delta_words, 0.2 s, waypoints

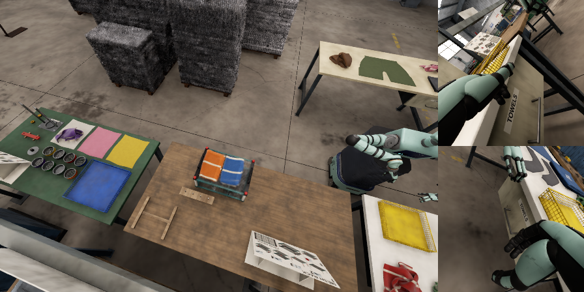R 1357 1295 534, 5 99 13, 45 10 -89, 30, tips 13 18 104, 17 61 105, 3 61 105. L 1580 1335 369, -27 96 -10, 93 29 23, 0, tips 54 -80 67, 20 -68 88, 4 -71 93. Base. Camera 2125, 2 85 53, 100 -2 0

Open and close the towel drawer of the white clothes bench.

R right 0 open 1t500500500i500501500m500500500 L left 14 down 32 away 3 tipnear 2 ccw 4 tipleft 6t499499499i500500500m500500500 B500500500
